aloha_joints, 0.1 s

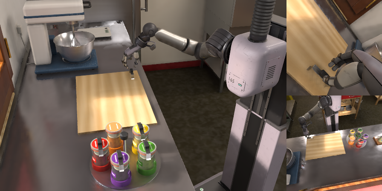R joints 141 135 67 113 -116 -80 -1, 300 -521 939, 0 0 -100, 94 -34 0, 22, tips 13 22 105, 20 56 105, 5 57 105, -8 34 56. Torso joints 768. Base. Camera 964 690 1658, -44 -72 -55, -85 52 0
[2.463, 2.353, 1.173, 1.964, -2.025, -1.396, -0.025, 0.27, 0.013, 0.022, 0.105, 0.020, 0.056, 0.105, 0.005, 0.057, 0.105, -0.008, 0.034, 0.056, 0.768, 0.000, 0.000, 0.000]

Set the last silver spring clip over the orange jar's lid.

[2.465, 2.389, 1.124, 1.955, -2.055, -1.345, -0.046, 0.28, 0.013, 0.022, 0.105, 0.020, 0.057, 0.106, 0.005, 0.057, 0.105, -0.008, 0.034, 0.056, 0.769, 0.000, 0.000, 0.000]
